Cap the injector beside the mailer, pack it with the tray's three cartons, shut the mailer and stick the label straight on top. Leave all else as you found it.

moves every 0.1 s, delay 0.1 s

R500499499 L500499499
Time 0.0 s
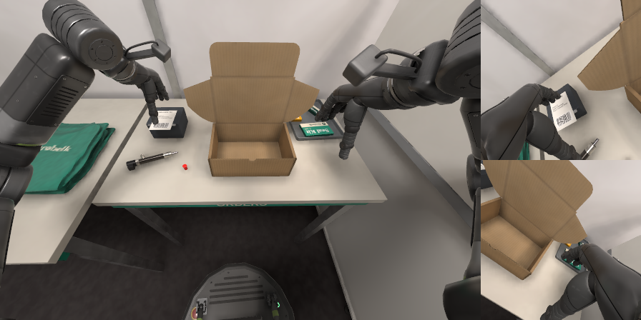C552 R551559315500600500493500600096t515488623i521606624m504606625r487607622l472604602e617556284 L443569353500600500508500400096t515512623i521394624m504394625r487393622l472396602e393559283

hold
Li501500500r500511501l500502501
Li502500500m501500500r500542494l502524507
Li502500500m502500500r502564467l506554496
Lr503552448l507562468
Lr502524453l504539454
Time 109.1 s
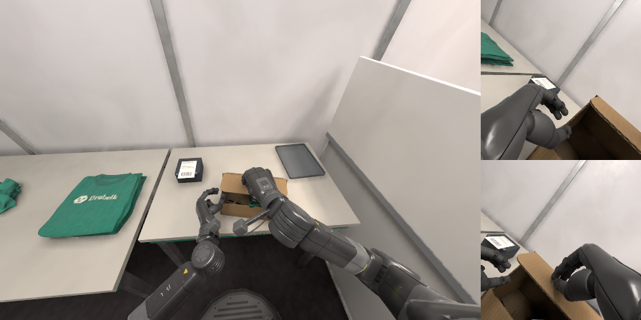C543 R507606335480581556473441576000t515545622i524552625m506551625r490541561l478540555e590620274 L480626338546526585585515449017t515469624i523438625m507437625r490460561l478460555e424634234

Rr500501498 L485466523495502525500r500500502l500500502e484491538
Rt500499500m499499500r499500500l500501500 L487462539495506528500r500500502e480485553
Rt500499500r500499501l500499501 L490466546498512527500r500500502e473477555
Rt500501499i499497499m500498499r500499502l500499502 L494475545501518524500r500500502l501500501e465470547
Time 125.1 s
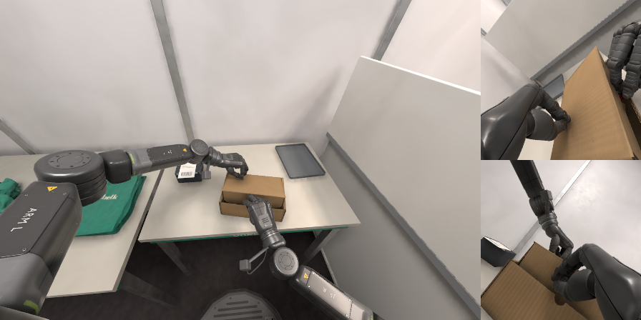C543 R508632333470553579481415550000t515541624i524550625m506549624r490541560l479540555e591629237 L502629363530595507407531480000t513456623i523453625m506449626r490458559l478459553e415564305

L500503498
hold
R501501502 L500504497
R503499493 L499506495
R507497483 L499508493
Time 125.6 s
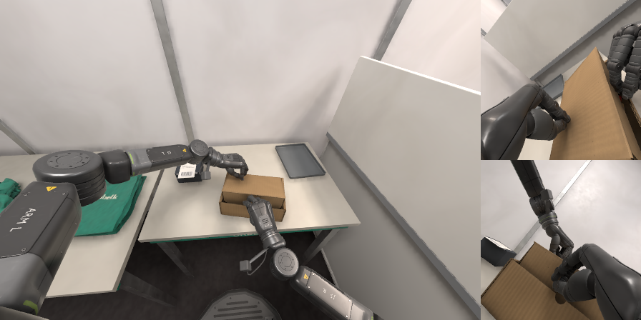C543 R508633332470553579481416550000t515541624i524550625m506549624r490541560l479540555e591629237 L502629362530595507407531480000t512456623i523453625m505449626r490458557l478459552e415564305

R513495478 L499511491
R518493479 L499512490i499503499
R523491483e525483489 L499513490t504491497
R525490486e528481491 L499513492
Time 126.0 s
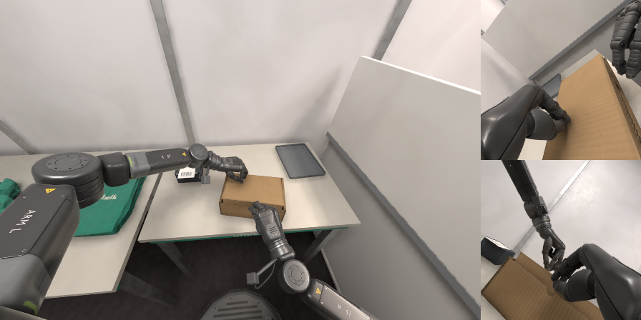C543 R513631324471554579481416550000t515541624i524550625m506550625r490541560l479540555e597626230 L501632360530595507407531480000t513456623i523452625m505448626r489458557l478459552e413565304

R526490489e528479492 L499511494
R526491490e526478492 L499509495
R524491490e524478493 L499506497
R520492491 Lt503492497
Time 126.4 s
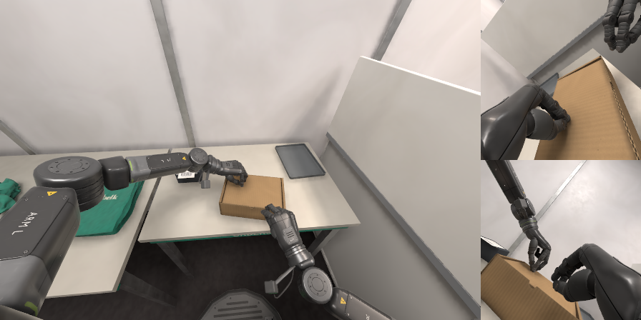C543 R524627320471554579481416550000t515541624i524550625m506550625r490541560l479540555e608617227 L501635358530595507407531480000t513455623i523451625m505448626r489458557l478459552e413567303

R511495495 Lt504493497i500504498
R504498499 Lm500506497
Lt504492496
Lt504492496r500499500
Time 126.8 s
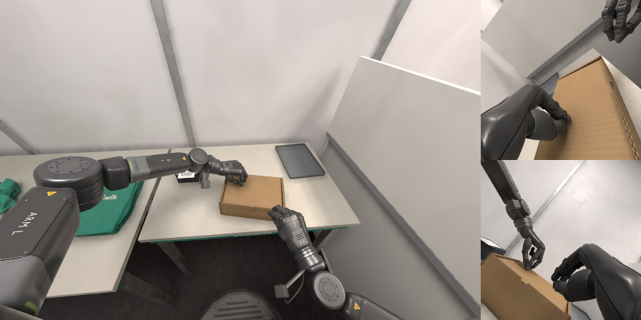C543 R528625318471554579481416550000t515541624i524550625m506550625r490541560l479540555e613612225 L501635358530595507407531480000t513455623i524453625m506448626r489458557l478459552e412567303

Lm499506497
Lt504491496m499507496r500499499l500500499
hold
Lt504490497i499502499
R499500501 Lm501507497
hold
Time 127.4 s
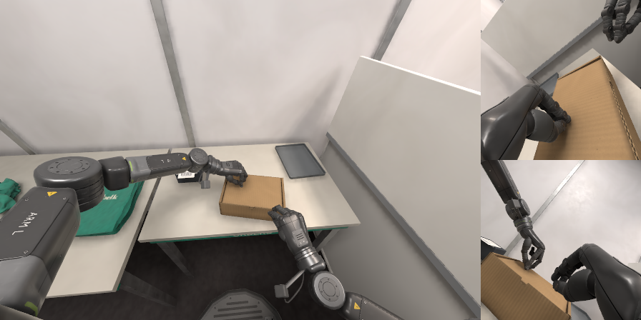C543 R528626318471554579481416550000t515541624i524550625m506550625r490541560l479540555e613612225 L501635358530595507407531480000t513455622i523454624m504449625r490457556l478459551e413567303

Lt504490497i498503499
hold
Li499503498
R501499506499499499500 L498499497500499500500t503492497i499503498m500506496l500500501
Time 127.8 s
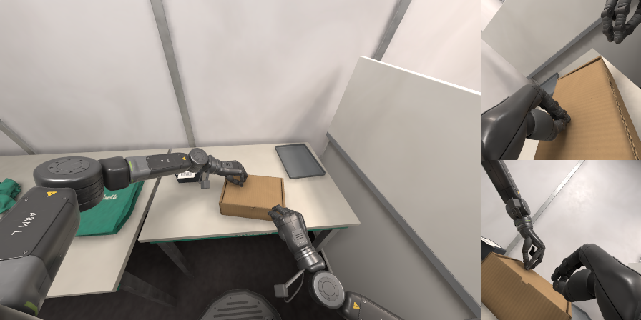C543 R528626318471554579481416550000t515541624i524550625m506550625r490541560l479540555e613612226 L501635358530595507407531480000t513454623i523452625m505448626r490457556l478459551e413567303

R502499517496496497500 L496488497501496499500t503502500i501495500m501498498r500502504l501502502
R503498528493492495500 L489481499504491497500t502513501i502486501m501489499r501504506l501501504
R502497534490488494500 L478482500507485495500t502516501i501486500m501487500r500502505l501502507
R502498537487486492500 L469490499509481494500i501486500
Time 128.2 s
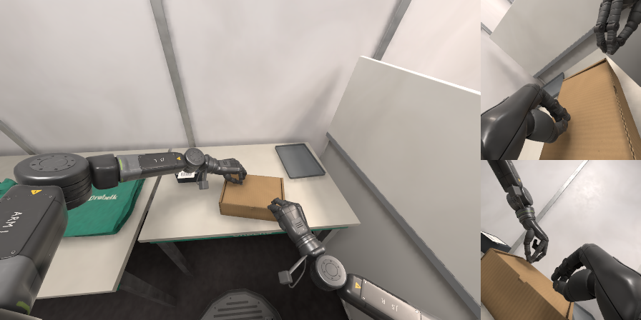C543 R529626326467560573474420554000t515541624i524550625m506551625r490541560l479540555e615611232 L498630358532594513410534474002t514461623i524446626m506442624r490460561l478460554e408564302

R502499538486485491500 L465495499510480494500i500491500m500495501r500500502
R504499537487487492500 L467499500510481494500r500500502l500500502
R506498534488489492500e510461548 L470501500509483495500r500500502
R506498531489490493500e505463543 L473502500508485495500r500500502
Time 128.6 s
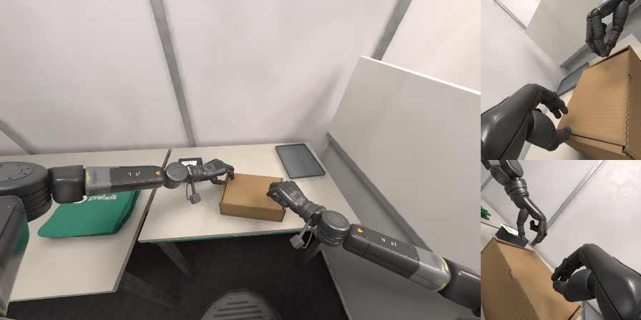C543 R530626340463576554454435560000t515541624i524550625m506551625r490541560l479540555e624597255 L485629358533588534423546456022t515472624i524435626m506435625r490460564l478461559e395562293

R506497528490491493500e503462539 L474503501507486495500r500500502
R506496524491492493500e501462535 L476504501507486495500
R506495521491493494500e499461532 L477504501507487496500e489514485
R507495520492494494500e497458530 L474506500508485495500
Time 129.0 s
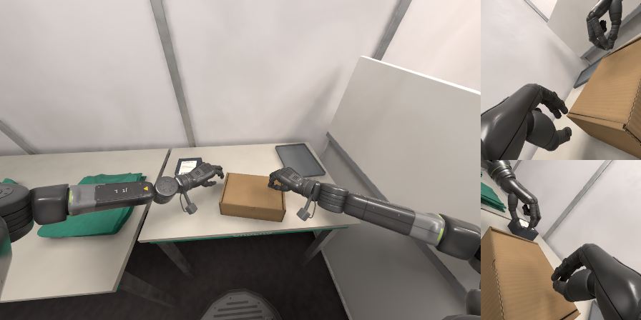C543 R533626350466586539441448562000t515541624i524550625m506551625r490541560l479540555e626582271 L475630360530582549436556447023t515472624i524435626m506435625r490460566l478461560e387568285

R508494520493494495500e494456529 L469508500509482494500
R507495514495496496500e495469519 L465511500511481493500
Re497484509 L464511500512481492500
L464512499512481492500
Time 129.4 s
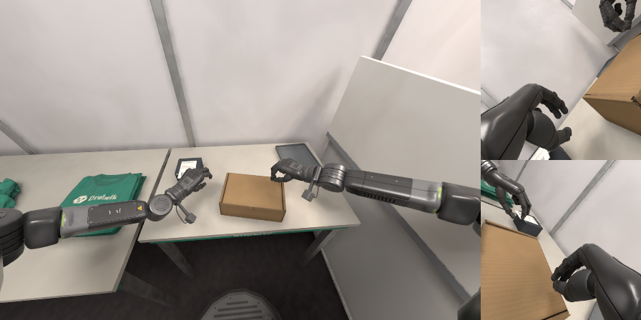C543 R536625357469591529434458562000t515541624i524550625m506551625r490541560l479540555e624566281 L462633361523572566455568442023t515472624i524435626m506435625r490460566l478461560e383577277

L466512498511481492500
R500499499 L466513500511481492500
L466513501512481491500e508523494
L468512504512482491500
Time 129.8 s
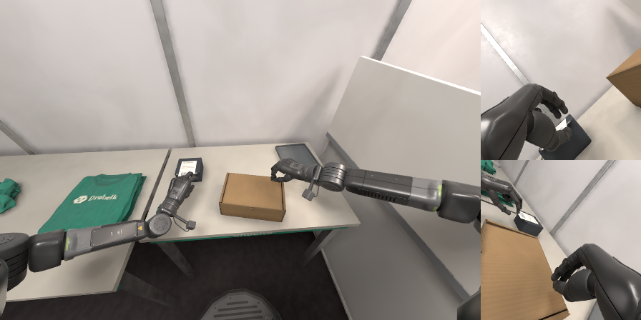C543 R536625357469591529434458562000t515541624i524550625m506551625r490541560l479540555e624565282 L447638362511558581480581445023t515472624i524435626m506435625r490460566l478461560e382587271

L472511507511483492500
L479508512509486494500
L488504516506490496500
L495501514503494498500
